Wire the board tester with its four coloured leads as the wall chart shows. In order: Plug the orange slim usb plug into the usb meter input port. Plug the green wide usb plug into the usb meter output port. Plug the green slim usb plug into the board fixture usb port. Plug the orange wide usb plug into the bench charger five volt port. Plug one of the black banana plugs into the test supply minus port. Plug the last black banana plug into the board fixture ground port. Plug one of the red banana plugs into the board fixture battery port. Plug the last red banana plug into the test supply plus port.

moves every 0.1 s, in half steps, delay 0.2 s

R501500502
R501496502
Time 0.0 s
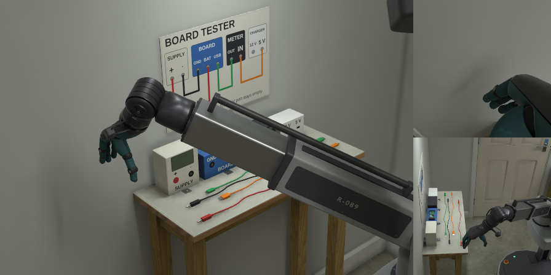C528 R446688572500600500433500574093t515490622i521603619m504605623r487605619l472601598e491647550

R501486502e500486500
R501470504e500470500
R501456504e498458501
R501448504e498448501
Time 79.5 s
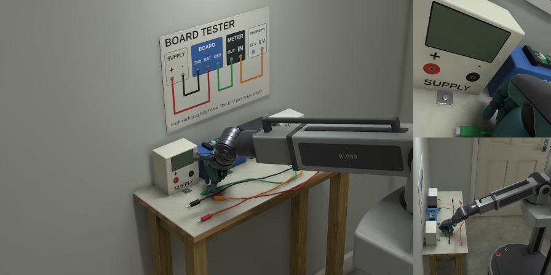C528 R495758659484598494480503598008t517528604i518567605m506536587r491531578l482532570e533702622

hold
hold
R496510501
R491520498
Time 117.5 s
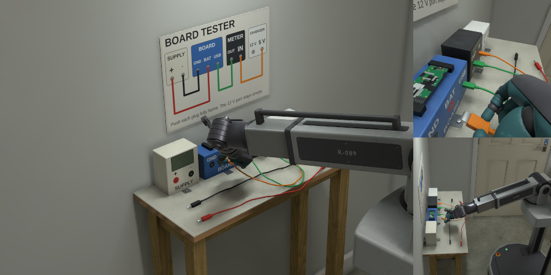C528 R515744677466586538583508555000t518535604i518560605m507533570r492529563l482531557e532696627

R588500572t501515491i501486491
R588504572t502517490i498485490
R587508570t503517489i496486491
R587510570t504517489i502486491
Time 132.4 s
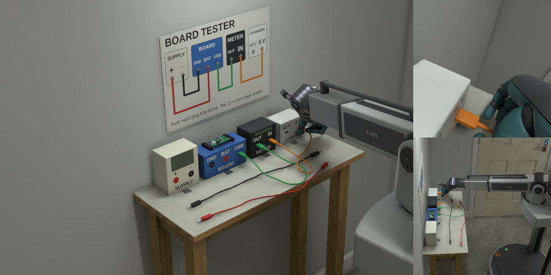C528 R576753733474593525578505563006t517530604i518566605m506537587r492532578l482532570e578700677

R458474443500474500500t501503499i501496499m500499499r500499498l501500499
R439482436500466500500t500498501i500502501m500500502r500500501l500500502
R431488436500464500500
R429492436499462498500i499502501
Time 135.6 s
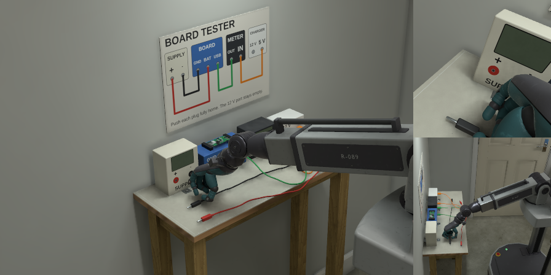C528 R489758645477595477437503577005t518531604i518565605m507536587r492531578l482532571e540704623

R498508499
R495518495
R495520495500502500500
R496518499
R499514502
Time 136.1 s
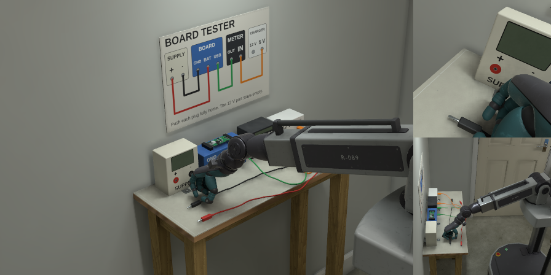C528 R488761644477595477437503578005t518531604i518565605m507536587r492531578l482532571e539706622

R501512504
R501508502
hold
hold
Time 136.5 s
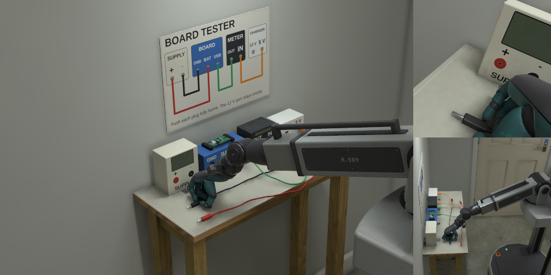C528 R488763644477595477438503578004t518531604i518564604m507536587r492531578l482532571e539708622

R500504500t499503501i500498501
Rt499505500i500496500
R499504498
Ri500496500
Ri500496500
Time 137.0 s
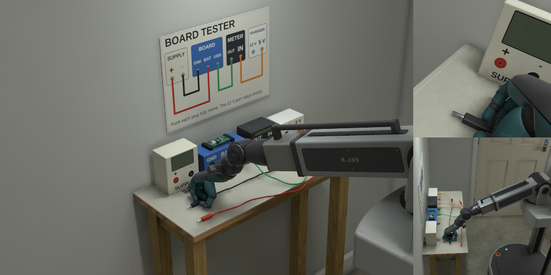C528 R488763644477595477438503578000t517534604i519561604m507536587r492531578l482532571e539708622

Rt500502501i500496500
Rt500499500i500499500
Rt501503498i501496498m500499497r500499497l501500498
Rt501507496i501493495m500498496r500499496l502499496
Rt501508496m500498496r500499496
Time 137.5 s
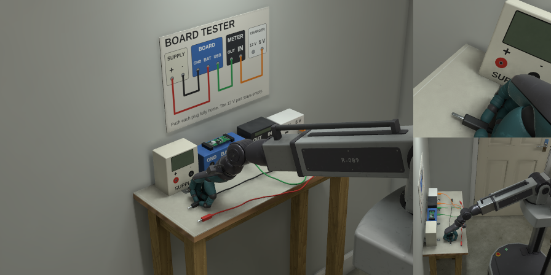C528 R488763644477595477438503578000t517535603i519558604m507536587r492531578l482532570e539708621

Rt501509496i502491495m500498496r500499496l502499496
Rm500498496r500499496l502499496
Rm500498496r500499496l501499496
Rm500499496r500499496l501499496
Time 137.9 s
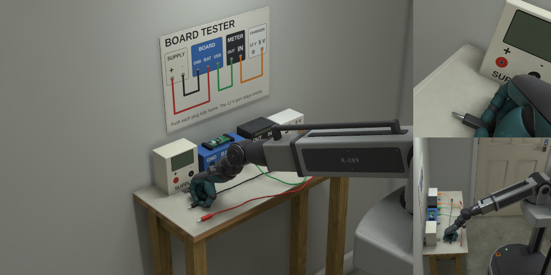C528 R488763644477595477438503578000t518537603i520557603m507533581r492530574l483530565e539708621

R499500502m500499496r500499496
R499494502m500499496r500499496l501500498
R499486502t501507496i501492496m500499496r500499496l500501498
R501480502t500504498i500495498m500500496r500499496
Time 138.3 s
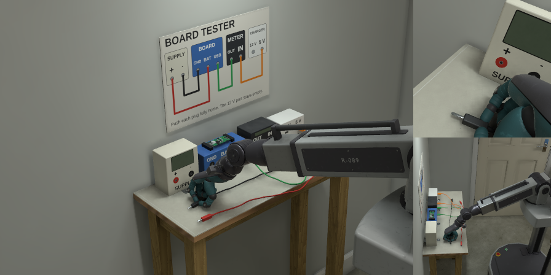C528 R488763644477595477438503578000t518537603i520558603m507532576r492529570l484529560e539708621

R501478502t500503498i500496498r500500496l500501499
R503480503500506500500m500501498l500501499
R503484505498512501500m500501498
R503486505498520501500i501495497r499501498
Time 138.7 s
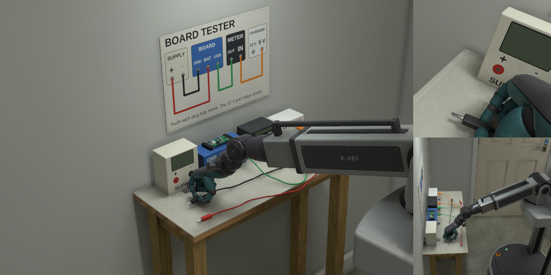C528 R488759644476595478439503579000t518537604i519558604m507532573r492528566l483530558e539704621

R504490507498526501500
R506492507499532502500
R506494509498536501500
R506494509498536501500i501494497r500500498
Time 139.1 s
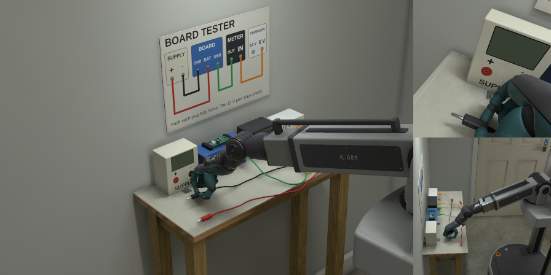C528 R489756645472594481454504589000t518537603i519558604m507532571r492529565l483531557e539702618

R506494509498536501500
R506496507498538501500t501504497i501493496
R506494509498538501500t500503498i500494497m500500499
R506494509500538500500t501504497r500500498l501500500
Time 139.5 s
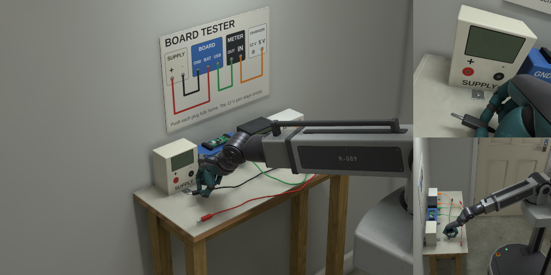C528 R490755647467594488479505598000t518537603i520558604m507532571r492529565l483531557e536701613

R506494509500538500500t501505497i501493496
R506494509498538501500t501506496i502492495
R506494509498538501500t501507496i502491494
R505494509498536501500t501508495i502490494
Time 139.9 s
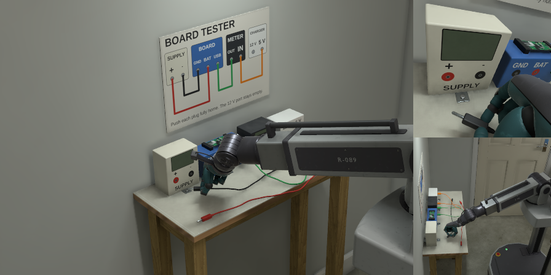C528 R491754648464593497506506600000t518537603i519558604m507533570r492529564l483531557e532700610

R505496509498536501500
R506496507498536501500t501507496i501492495
R506496507498538501500t501506497i499493496
R505494509498538501500t500505497i498494497
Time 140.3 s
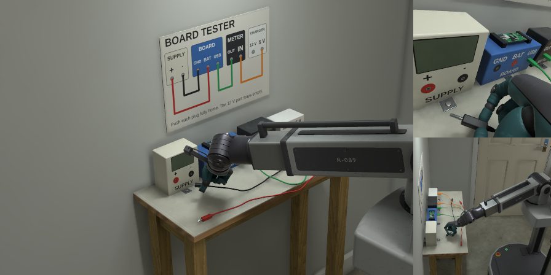C528 R492752650464593505532507594000t518537604i522557604m507533570r492529564l483531557e527699609

R505494509498538501500t501506496i500493496
R505494509498536501500t501507495i501492495
R503496510498536501500t501508495i502491494
R503498512496536501500
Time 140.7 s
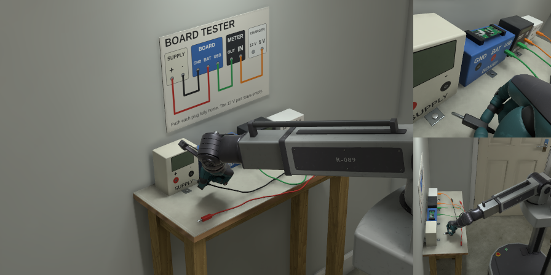C528 R494751652465593514557509582000t518537604i519558604m507532570r492529564l483531557e520698609

R501502512496534501500t500506496i501494496
R500504515498530501500t501505497i501495497
R496508516499526498500t501503498i501496498
R494512516498518499500
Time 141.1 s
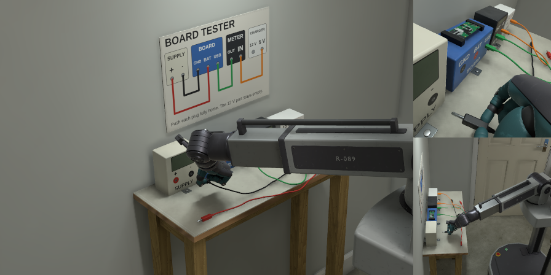C528 R494751654469593521575511565000t518537604i519558604m507532570r492529564l483531557e513698612

R492514517498510501500t500503498m500500501l500500501
R495510512500506500500
R498504507
hold
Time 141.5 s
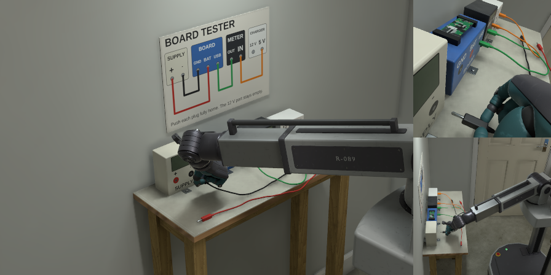C528 R493754657471593523581511558000t518537604i519558604m507532571r492529564l483531557e508700616

hold
R492498510496500499500
R484496519493500496500
R482498519
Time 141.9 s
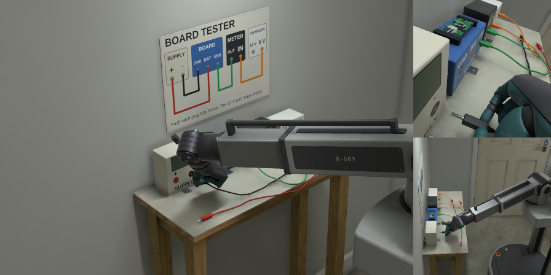C528 R492754658472593523581511557000t518537604i519558604m507532571r492529564l483531557e507700617

R487498514498500499500
R492498510
R494498510
R494500510
